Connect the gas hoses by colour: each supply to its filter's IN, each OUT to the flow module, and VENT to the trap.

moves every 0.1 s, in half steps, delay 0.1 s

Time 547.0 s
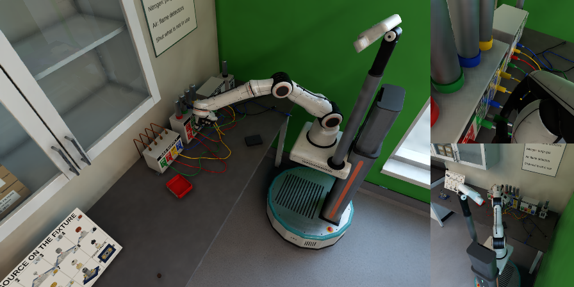C547 R453776541461592501549520585000t525553653i526581655m509565586r486562577l468561570e565685511

R503496502m500499502r500500502l501499502
hold
hold
hold
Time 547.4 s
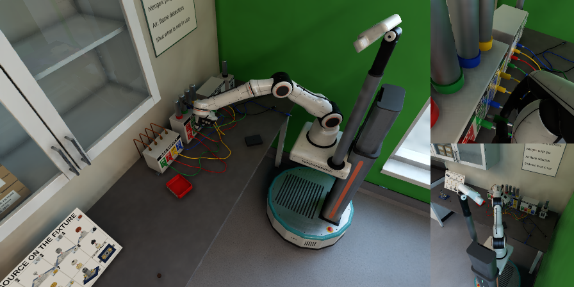C547 R453776541461592501549520585000t525553653i526581655m509564588r486562579l468560572e566685512

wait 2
R501496503
R498496503
R494496506
R494496506
R494498506
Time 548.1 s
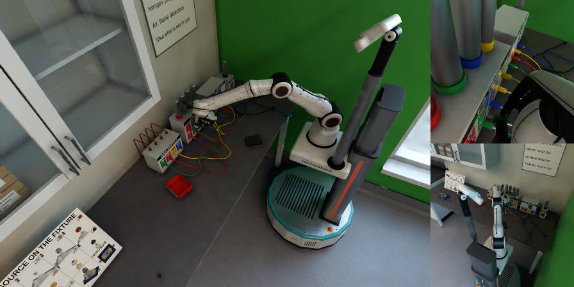C547 R451776542461592501549520585000t525553653i526581655m509564588r486562579l468560572e564686512

R494498506
R492498507
R493498505
R494498506
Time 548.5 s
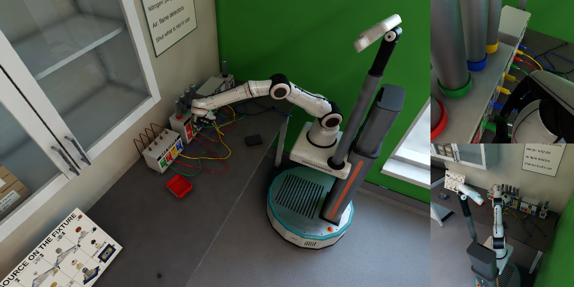C547 R449776543461592501549520585000t524553653i526581655m509564588r486562579l468560572e563688512

R494498506t503514493i503485491m500500501r500499500
R492498507t504517491i504482489
R492498507t504521489i504480487
Rt504524487i505477485
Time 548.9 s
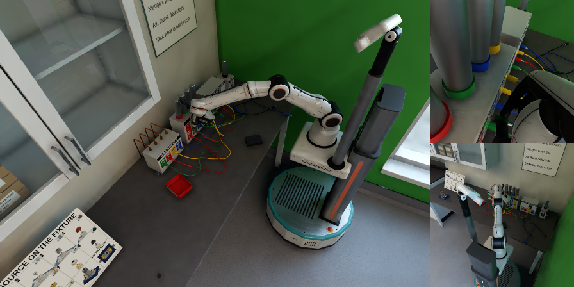C547 R448776544461592501549520585000t524553653i526581655m509564588r486561579l468560572e562690513

Rt505527484i506474482
Rt505528483i505473481
Rt506531482i506470480
hold
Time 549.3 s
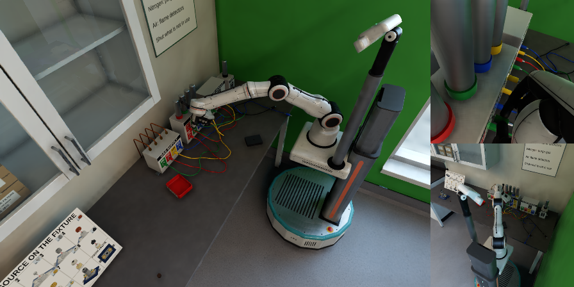C547 R448776544460592501549520585000t524553653i526581655m509564589r486561579l468560572e562690513

R500500504t504521489i504479488
R501502503498500499500t501505497i501495497
R502504504t500499500i500500499
R503506502t500498500i500502500
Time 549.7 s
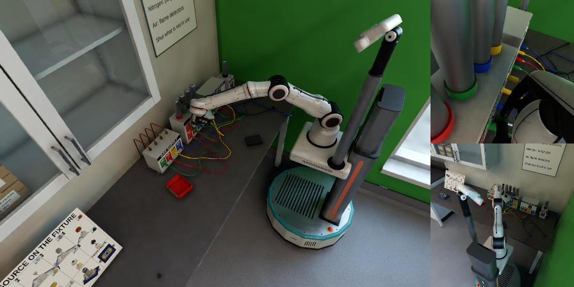C547 R448776544460592501549520585000t524553653i526581655m509564589r486561579l468560572e562690513

R505504498t500498500i499502500
R512506495t500498500i499503500
R521506491
R526502487
